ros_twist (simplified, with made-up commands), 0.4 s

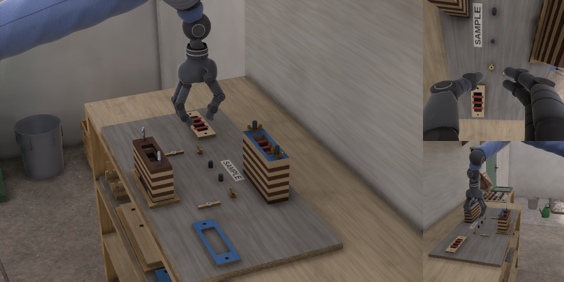R 788 -9 150, -2 0 -100, -100 1 2, 42, tips 0 -33 177, 15 32 178, -15 31 178. Base. Camera 200 -1721 1025, 30 83 -47, 93 -36 -3

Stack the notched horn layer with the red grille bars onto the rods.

twist: {linear: {x: 0.068, y: 0.211, z: -0.064}, angular: {x: 0.02, y: -0.01, z: -0.02}}
gripper: {position: 0.042}
thumb: {thumb_x: 0.000, thumb_y: 0.000, thumb_z: 0.000}
index: {index_x: 0.000, index_y: 0.000, index_z: 0.000}
middle: {middle_x: 0.000, middle_y: 0.000, middle_z: 0.000}
cmd_vel: {linear: {x: 0.000, y: 0.000}, angular: {z: 0.000}}
